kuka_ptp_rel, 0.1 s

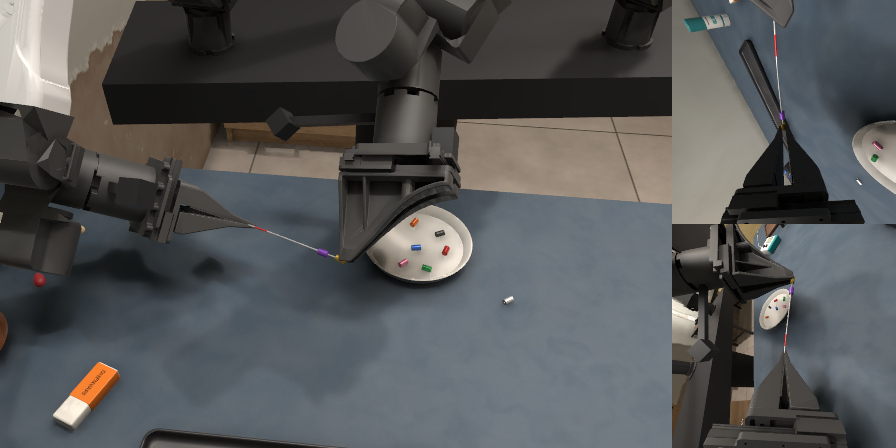R joints -14 49 88 78 37 103, 443 -228 71, -15 86 -49, 64 -30 -71, 0. L joints 49 43 86 4 122 100, 498 -126 88, 80 -13 -58, -51 35 -78, 5. Camera 913 -154 525, -72 3 -70, 3 100 1

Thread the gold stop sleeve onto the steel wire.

L: GRIP(0.0)
